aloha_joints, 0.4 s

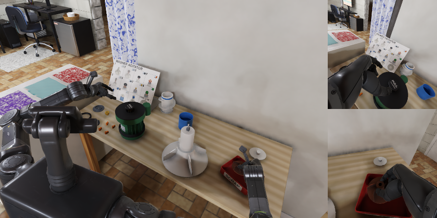R joints 61 76 -62 84 -116 33 -105, 598 -508 85, 41 42 -81, 71 -71 0, 11, tips 16 29 124, 16 64 125, 7 45 63, -10 43 56, -22 42 51. L joints 89 57 -60 112 47 -72 113, 614 226 317, 53 -56 -64, -73 -68 -1, 45, tips 15 -6 125, 15 -87 125, 6 -44 74, -10 -40 66, -21 -39 60. Torso joints 190. Base. Camera -158 -365 928, 74 28 -61, 37 -93 2
[1.546, 0.990, -1.046, 1.953, 0.828, -1.263, 1.972, 0.47, 0.015, -0.006, 0.125, 0.015, -0.087, 0.125, 0.006, -0.044, 0.074, -0.010, -0.040, 0.066, -0.021, -0.039, 0.060, 1.066, 1.327, -1.083, 1.465, -2.033, 0.576, -1.830, 0.12, 0.016, 0.029, 0.124, 0.016, 0.064, 0.125, 0.007, 0.045, 0.063, -0.010, 0.043, 0.056, -0.022, 0.042, 0.051, 0.190, 0.000, 0.000, 0.000]

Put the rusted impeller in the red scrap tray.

[1.546, 0.990, -1.046, 1.953, 0.828, -1.263, 1.972, 0.47, 0.015, -0.006, 0.124, 0.015, -0.087, 0.125, 0.006, -0.044, 0.073, -0.010, -0.040, 0.066, -0.021, -0.039, 0.060, 1.037, 1.292, -1.093, 1.428, -2.067, 0.535, -1.811, 0.00, 0.019, 0.053, 0.116, 0.019, 0.042, 0.117, 0.007, 0.045, 0.063, -0.010, 0.043, 0.057, -0.022, 0.042, 0.050, 0.190, 0.000, 0.000, 0.000]
